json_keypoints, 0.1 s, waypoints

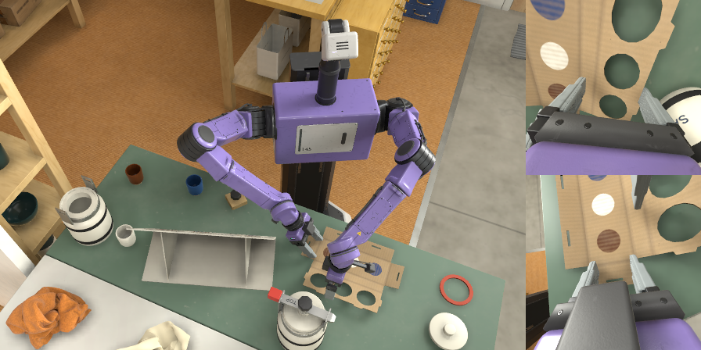R 418 -57 19, 26 53 -81, 90 -44 0, 58. L 557 -14 42, 1 -1 -100, 90 -44 1, 94. Base. Camera 1181 -271 1485, -59 3 -81, 6 100 0
{"right": {"points": [386.4, -120.7, 116.0, 382.7, -39.9, 19.2, 452.7, -74.1, 19.3]}, "left": {"points": [555.6, -12.7, 162.1, 608.1, -38.6, 42.8, 505.7, 11.6, 41.4]}, "base": [0.0, 0.0, 0.000]}

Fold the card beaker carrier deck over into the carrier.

{"right": {"points": [388.4, -119.6, 115.5, 384.6, -38.8, 18.6, 454.6, -73.1, 18.7]}, "left": {"points": [561.6, -13.8, 149.6, 612.7, -39.3, 29.7, 510.5, 11.0, 29.5]}, "base": [-0.1, 0.0, 0.001]}
